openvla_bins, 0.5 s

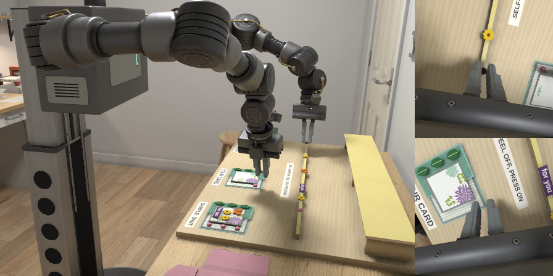R 152 94 1053, 13 81 57, 90 14 -40, 12. L 343 7 1315, -10 99 -3, -96 -9 26, 10. Base. Camera 474, 0 -95 -30

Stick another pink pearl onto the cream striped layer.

150 134 105 123 191 154 76 87 147 63 130 127 126 0 128 128 128
